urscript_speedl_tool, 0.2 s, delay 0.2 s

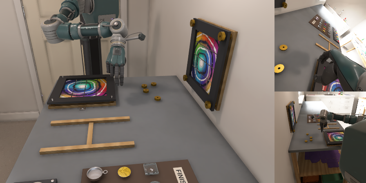R -67 370 827, -1 100 -2, -3 -2 -100, 46, tips 15 16 124, 24 77 125, 6 78 126, -10 40 66, -21 39 60. Base. Camera 452, 1 46 89, 100 -2 0

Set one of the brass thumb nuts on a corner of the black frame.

speedl(in_tool([0.200, 0.066, 0.001, 0.01, 0.02, -0.71]), a=5)
rq_move(131)
set_thumb([0.000, 0.000, 0.000])
set_index([0.000, 0.000, 0.000])
set_middle([0.000, 0.000, 0.000])
set_ring([0.000, 0.000, 0.000])
set_little([0.000, 0.000, 0.000])
set_base([0.000, 0.000, 0.00])
